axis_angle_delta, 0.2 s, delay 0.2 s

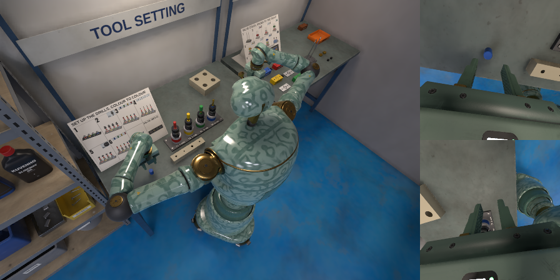R 351 -352 247, 0 0 -100, -100 -2 0, 30. L 344 356 94, -1 0 -100, -2 -100 0, 46. Base. Camera -184 490 1069, 39 -40 -83, -64 -76 7

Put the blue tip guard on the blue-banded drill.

right position: 0.0 0.0 0.0; rotation: -0.83 0.53 0.17 0.1
left position: -0.2 0.6 -3.6; rotation: 0.78 -0.62 -0.11 0.4
base: 0.0 0.0 0.0
